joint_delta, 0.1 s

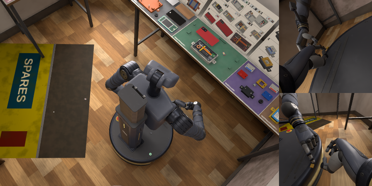R joints 24 23 -61 64 99 -68 -56, 300 -41 295, -65 15 -75, 17 98 5, 10, tips 17 29 106, 18 64 108, 7 43 75, -10 40 66, -21 39 60. L joints -15 25 -60 97 -38 -25 47, 217 -7 261, 15 -14 -98, -71 68 -21, 0, tips 32 -78 94, 29 -110 121, 5 -40 64, -10 -38 58, -22 -38 55. Torso joints 363. Base. Camera -400 -314 2164, 29 27 -92, 74 -67 4

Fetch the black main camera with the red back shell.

R500500500500500500500501t500500500i500501500m500500500r499500500l501500500 L500511504504505506502500t501500500i499500500m500500500r500500500l500500500 B500500500
